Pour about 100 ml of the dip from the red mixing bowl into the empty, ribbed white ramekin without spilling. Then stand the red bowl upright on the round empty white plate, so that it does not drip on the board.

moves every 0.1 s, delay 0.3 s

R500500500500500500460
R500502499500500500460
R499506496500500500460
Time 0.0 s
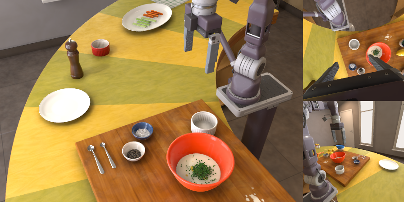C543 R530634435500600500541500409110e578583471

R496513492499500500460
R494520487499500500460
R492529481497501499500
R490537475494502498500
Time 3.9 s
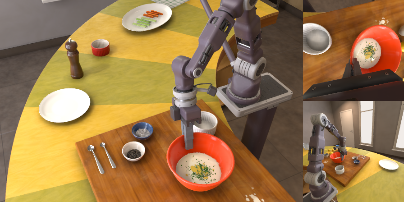C543 R524695405509596473529471409003e557591450

hold
R500496500
R500490500
R500479501
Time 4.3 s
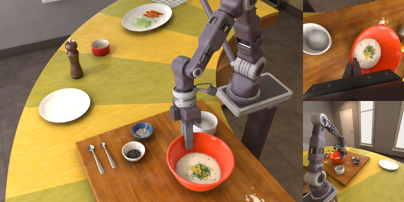C543 R524695405509596473529471409003e557591450

R499470505499499500500
R498464516499498500500
R497464529500497501500
R497471542502497501500
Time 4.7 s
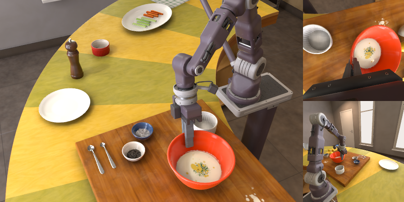C543 R524692406509596474530473409003e559590452

R497481549504497502500
R497488553505497502500
R498492555505498502500
R499495555505498501500
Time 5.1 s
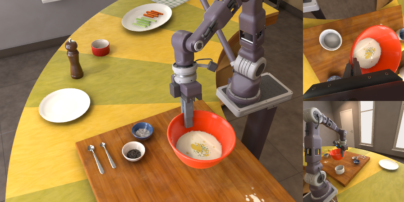C543 R523678416509597476534474410003e565586461

R499497557505498501500
R498498555504498501500
R499500555503498501500
R499501554502499501500
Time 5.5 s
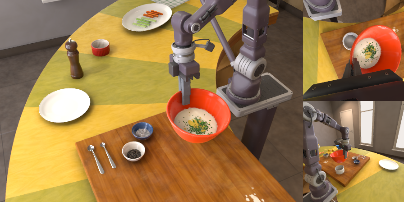C543 R523675438507598483538482409003e571584469

R499501553502500501500
R499501546
R500502538501500500500
R500502527
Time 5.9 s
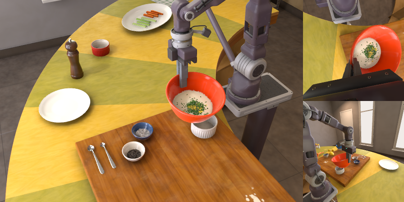C543 R522675459505599488541487410003e575583474

R500501517
R500500508
hold
R500499500
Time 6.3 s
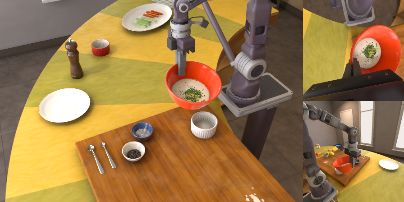C543 R522676475504599490541489409003e575583475

hold
R500499499498500499500
hold
hold
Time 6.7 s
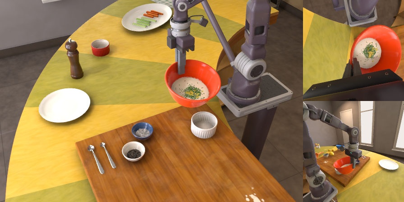C543 R522676477504599491541490409003e575583476

hold
hold
hold
hold
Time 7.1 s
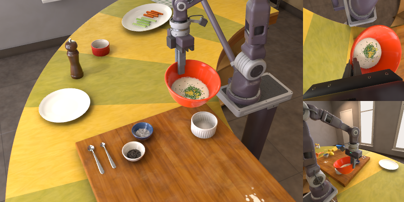C543 R522676477505599490541489409003e574583475

hold
hold
hold
hold
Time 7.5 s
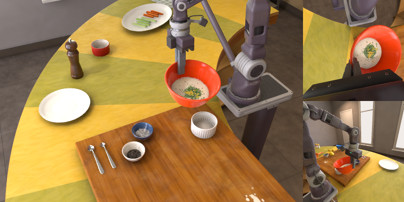C543 R522676477505599490541489409003e574583475

hold
hold
hold
hold
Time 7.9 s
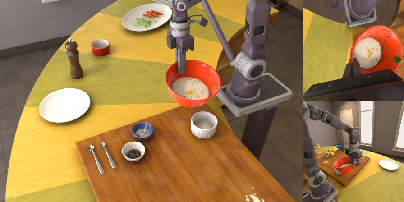C543 R522676477505599490541489409003e574583475

hold
hold
hold
hold
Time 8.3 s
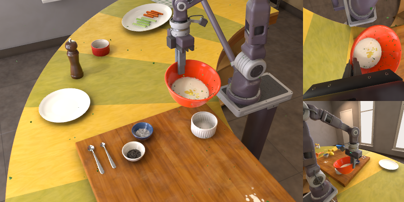C543 R522676477505599490541489409003e574583475

hold
hold
hold
hold
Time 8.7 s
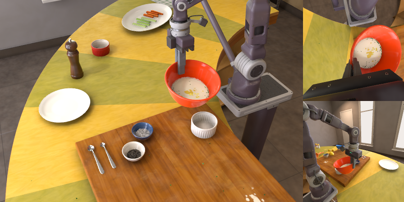C543 R522676477505599490541489409003e574583475

hold
hold
hold
hold
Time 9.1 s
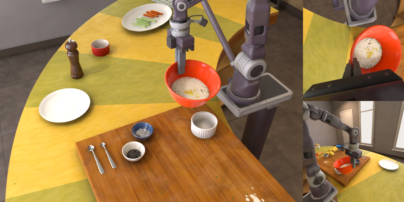C543 R522676477505599490541489409003e574583475

hold
hold
hold
hold
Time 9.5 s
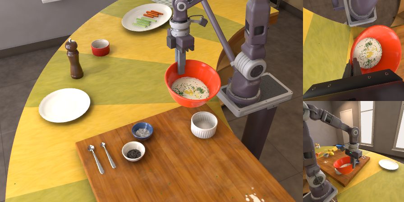C543 R522676477505599490541489409003e574583475

hold
hold
hold
hold
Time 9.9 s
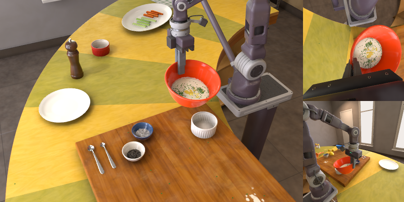C543 R522676477505599490541489409003e574583475

hold
hold
hold
hold
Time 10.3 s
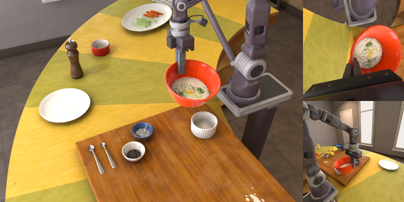C543 R522676477505599490541489409003e574583475

hold
hold
hold
hold
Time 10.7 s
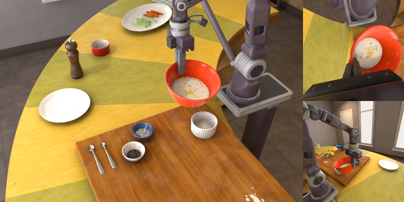C543 R522676477505599490541489409003e574583475

hold
hold
hold
R500497500501500500500
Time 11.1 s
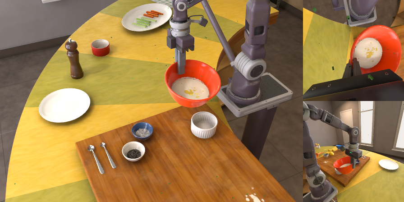C543 R522676477505599490541489409003e574583475

R500494500503500502500
R501490499507500503500
R502487498511500504500
R502485496514500505500
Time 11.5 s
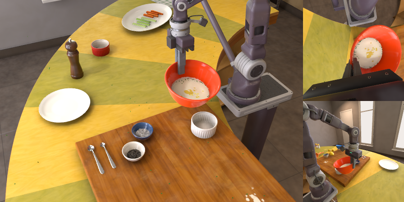C543 R522676477504599491541490409003e575583475

R503485494515500507500
R503485492515500507500
R504485490515500506500
R505486488515500506500
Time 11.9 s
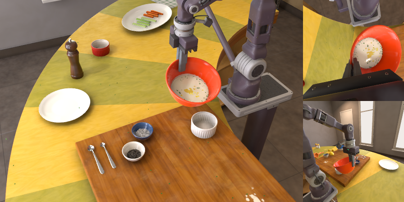C543 R522671476498600507541507409003e582583477

R506487487516500506500
R507487486517500507500
R507486485516500507500
R507485484516500507500
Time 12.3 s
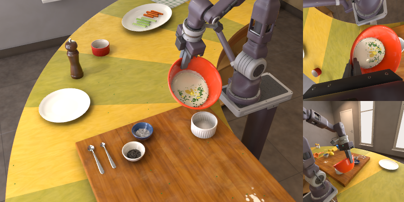C543 R523666474489596527539529413003e586583478

R508483482516500507500
R508483482515500507500
R507484483512500506500
R505488488509500504500
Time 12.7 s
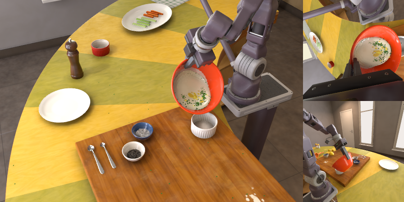C543 R526661468478584549534554423003e583583474

R503493492506500502500
R502496496
R502497497501501500500
R501498498502501501500
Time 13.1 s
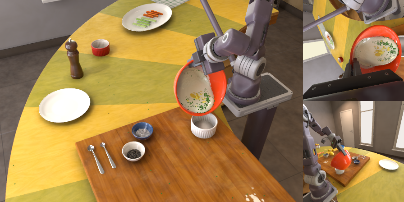C543 R529654461470569566528572437003e577584467

R501498498503500501500
hold
R501498499501500500500
R501498498501500501500
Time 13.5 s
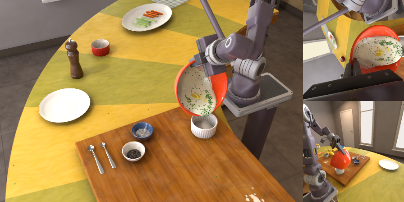C543 R529653460470567568527575439003e576584465

R501498497502500501500
R501498498502500501500
R501498498
R501498498501500500500
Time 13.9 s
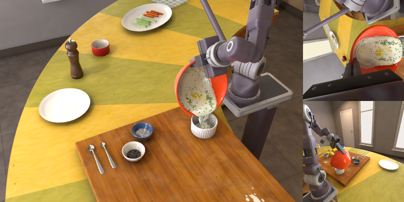C543 R529653459469564570526577442003e575584463

R501498498501500500500
R501498498502500501500
R501498498
R501498498
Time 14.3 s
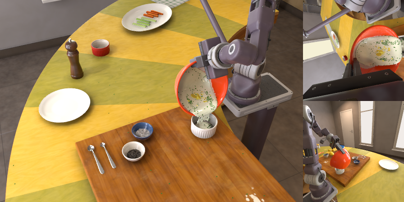C543 R530652458468562572525579443003e574585462

R501498498501500500500
hold
hold
R500499500
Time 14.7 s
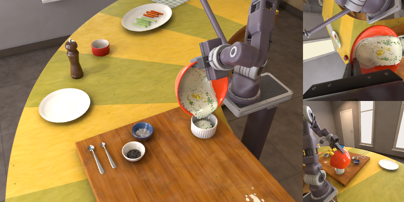C543 R530652457468560573524580445003e574585461

hold
hold
hold
hold
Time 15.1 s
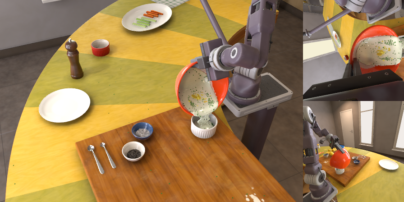C543 R530651457468559574524581446003e574585461

hold
hold
hold
R500499499501500501500
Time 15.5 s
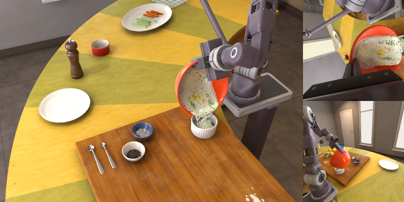C543 R530651457468559574524580446003e574585461

R501498498
hold
hold
hold
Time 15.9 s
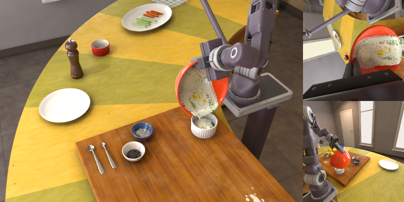C543 R530651457468559574524581446003e574585460

hold
hold
hold
hold
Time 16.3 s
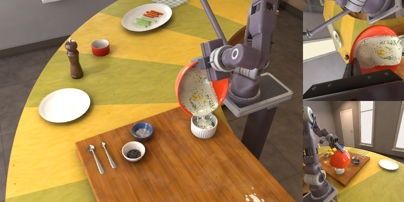C543 R531651457467558574524581447003e573585460

hold
R500499499501500500500
hold
R501498498501500501500
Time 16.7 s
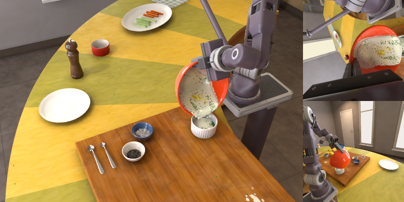C543 R531651457467558574524581447003e573585460

R501498498501500501500
R501498498
R500499498501500500500
R500499499
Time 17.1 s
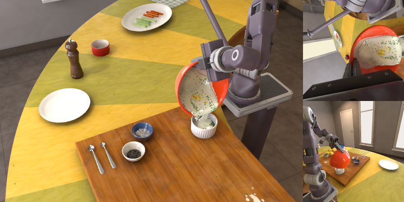C543 R531651456467557575523582447003e573585459

hold
hold
hold
hold
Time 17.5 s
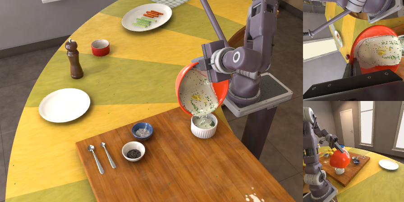C543 R531651456467556576523583449003e573586458

hold
R499502503498500499500
R497505508494500497500
R494510514489500495500
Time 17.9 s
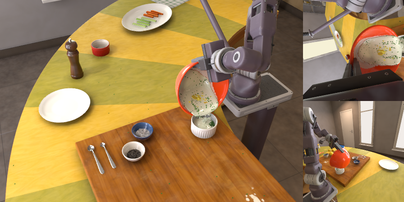C543 R531650456467556576523583449003e573585459

R492514519485500493500
R491518521483500492500
R491518520482500492500
R492517518483500493500
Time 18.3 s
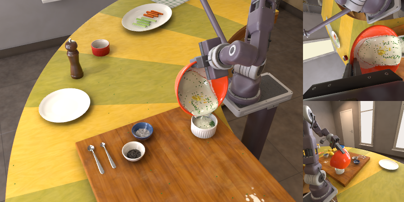C543 R530652458468561573525579444003e575584463

R493515517482500493500
R493514515482500492500
R493512514482500492500
R494512512483500492500
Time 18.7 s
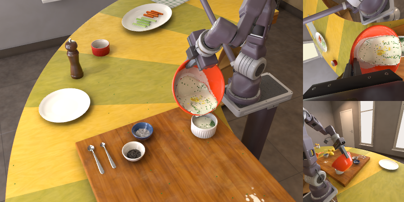C543 R526659466477580556533560427003e582583473

R495513511483500493500
R496514509483500493500
R497513507483500493500
R498510504487500494500
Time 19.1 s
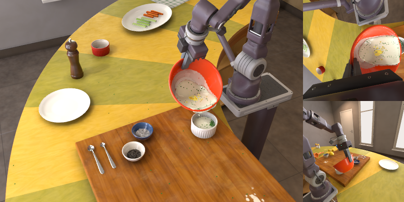C543 R523666472488594531539533414003e585583477

R499507502491500496500
R500504501
R500501500
R500499500499500500500
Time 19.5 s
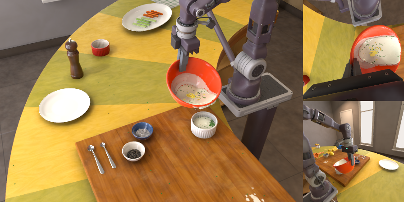C543 R522671475497600509541509409003e582583477

hold
R500499500498500499500
hold
hold
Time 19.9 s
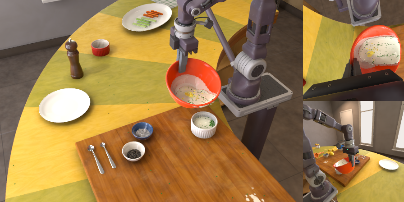C543 R522673476498600506541506409003e581583477

hold
R501499499
hold
hold
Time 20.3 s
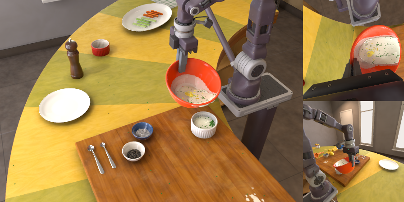C543 R522673476499600505541505409003e580583477

hold
R495498501
R490496502498502499500
R483495504497506499500
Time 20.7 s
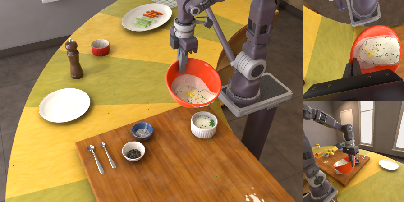C543 R522673476499600505541505409003e581583477

R477494507496510499500
R476496509496514499500
R477497509495517499500
R478499509494518499500
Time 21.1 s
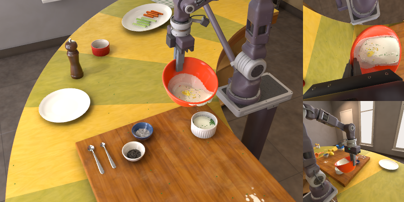C543 R518671476500600503538503407003e577583475

R477499508493518499500
R477501508494518499500
R475501507494519500500
R474502506493519500500
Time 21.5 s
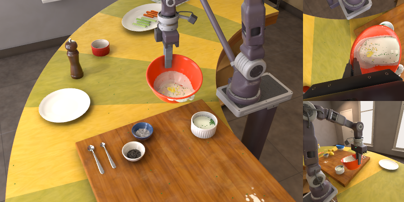C543 R509670480501600497517496402003e567585473

R473503505492518501500
R472503505493518501500
R471503504493518502500
R469504502494519502500
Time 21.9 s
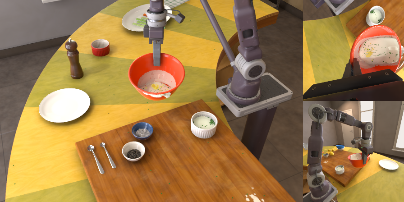C543 R500671483500599489494489401003e556587473

R468504502494519502500
R467504500495519502500
R466504500496519502500
R465504499497519502500
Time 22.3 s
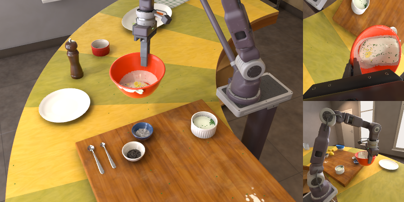C543 R488673485494598480466479408003e546591474

R464504498498519502500
R463504497499519502500
R463505496499519501500
R464505495499520501500
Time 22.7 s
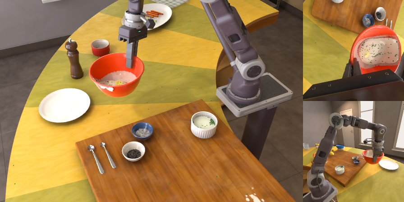C543 R476675485488597478446475420003e537596474

R465506495499520501500
R465507494499519501500
R466508493499519501500
R467509492499519502500
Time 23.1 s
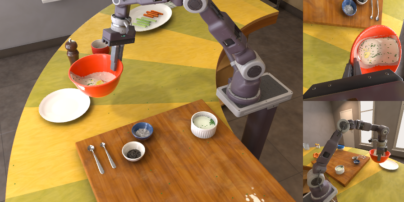C543 R459677483481597483424475440003e528603471

R468510492499519502500
R469512491499519502500
R469515491500518501500
R471520493500514501500
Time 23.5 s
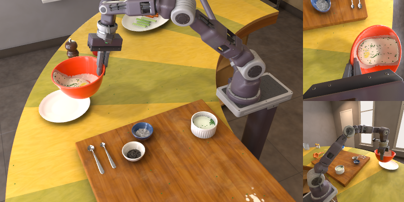C543 R446681481477597489411475463003e519613468

R475523497499509502500
R484520499499505502500
R491514500
R497506500
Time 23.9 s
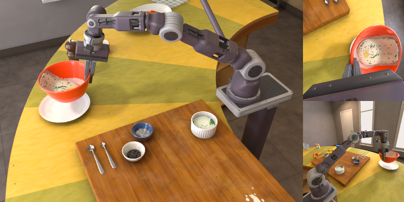C543 R434688478476597495404475486003e510626466

hold
hold
hold
R499498500500500502500
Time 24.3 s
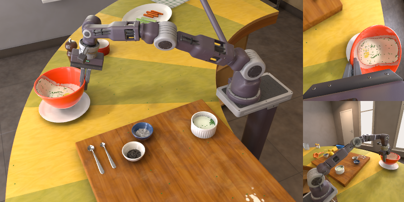C543 R430694477475597496404475490003e507632466

hold
hold
hold
R499499500
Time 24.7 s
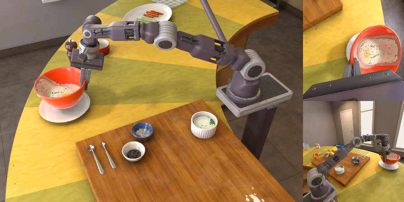C543 R430694478475597496404475490003e507631466

hold
hold
hold
R499502500
